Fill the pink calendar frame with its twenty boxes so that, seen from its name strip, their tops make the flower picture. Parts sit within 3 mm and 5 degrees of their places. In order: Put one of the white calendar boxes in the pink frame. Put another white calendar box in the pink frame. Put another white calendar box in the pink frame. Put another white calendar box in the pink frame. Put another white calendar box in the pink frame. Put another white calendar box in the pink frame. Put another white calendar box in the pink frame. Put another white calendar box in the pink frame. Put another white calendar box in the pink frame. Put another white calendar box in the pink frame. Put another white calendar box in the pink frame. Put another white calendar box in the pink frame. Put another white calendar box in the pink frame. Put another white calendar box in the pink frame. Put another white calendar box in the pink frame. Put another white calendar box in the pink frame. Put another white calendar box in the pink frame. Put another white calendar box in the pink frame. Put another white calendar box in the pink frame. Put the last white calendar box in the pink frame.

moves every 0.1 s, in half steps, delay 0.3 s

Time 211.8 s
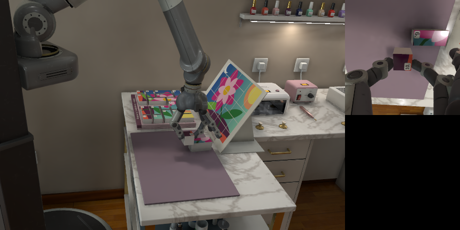C527 R523652523501600500594499534033t500471676i530598675m500527678r470606671e470501543

R450502599498408500500r500498501
R449500601500408500500
R447500601500410502500
R448502599500410500500
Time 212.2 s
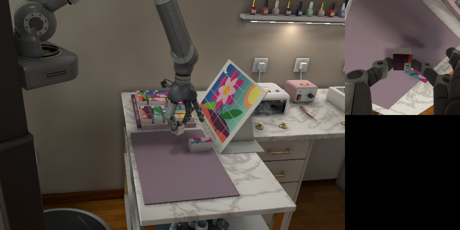C527 R513651543500600500555500583033t500471676i530594676m500527678r470603673e465495547

R449502601500410500500r500498501e475494536
R449500601500410500500e475498538
R449500601500408502500e479500536
R448502599502408502500e481502535
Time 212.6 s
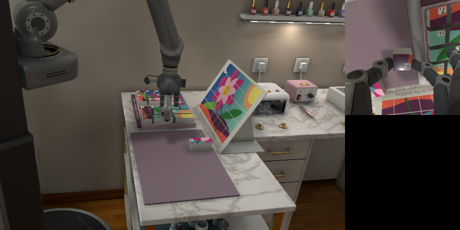C527 R501651565500600500488500599033t500471676i530594676m500527678r470602674e459493554

R448502599502410500500e481504535
R448500599502410500500
R449500601500410500500
R452502596500412500500
